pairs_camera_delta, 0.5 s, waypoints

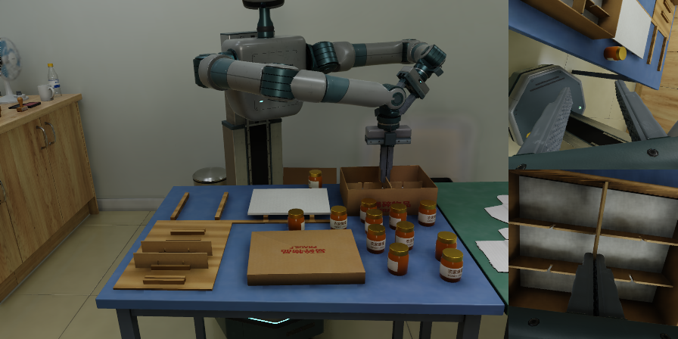R 414 27 1380, 5 94 35, 100 -2 -9, 2. L 487 -202 1569, -62 79 -2, -67 -54 -51, 58. Base. Camera 603, -5 -94 -35

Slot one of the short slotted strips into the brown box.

R: position x=+2 y=+14 z=+5 rotation rx=+0.1 ry=-1.0 rz=-0.2 grip=-2 | L: position x=+0 y=+0 z=+0 rotation rx=+0.3 ry=+0.8 rz=+0.1 | base forward=+0 left=+0 turn_left=+0.0
